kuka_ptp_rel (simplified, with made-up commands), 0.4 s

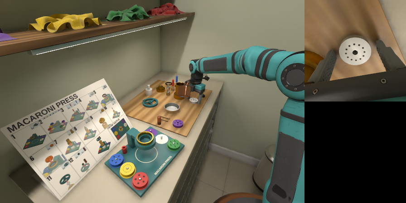R joints 47 8 102 0 69 -114, 512 -488 26, 0 0 -100, -92 39 0, 76. Camera 337 404 559, 41 -75 -52, -89 -46 -4

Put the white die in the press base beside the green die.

PTP_REL {A1 -0.01, A2 0.06, A3 -0.06, A4 -0.02, A5 0.09, A6 0.02}
GRIP(35.6)
